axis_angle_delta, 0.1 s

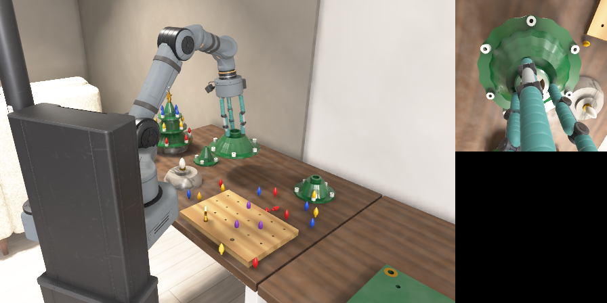R 599 -83 186, 2 -14 -99, -85 -52 6, 50. Base. Camera -592 -503 664, 85 32 -41, 36 -93 1

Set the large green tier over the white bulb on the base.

position: -3.2 3.8 1.3; rotation: 0.12 0.99 -0.12 0.6; gripper: 4.1
base: 0.0 0.0 0.0
